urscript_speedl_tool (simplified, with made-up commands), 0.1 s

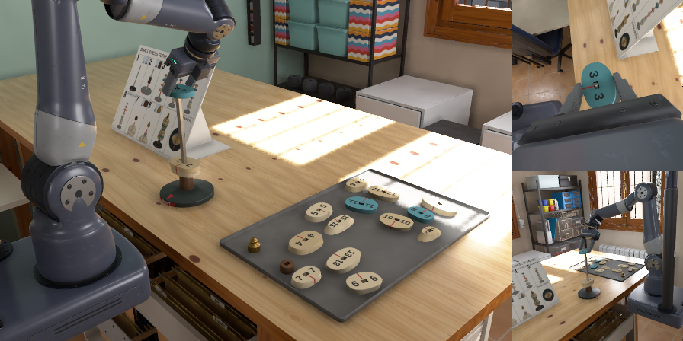R -192 358 1232, -46 77 45, 70 0 72, 58. Base. Camera 647, -1 43 90, 100 3 0

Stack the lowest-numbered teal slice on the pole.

speedl(in_tool([-0.106, 0.004, 0.121, 0.00, 0.00, 0.00]), a=5)
rq_move(133)
set_base([0.000, 0.000, 0.00])
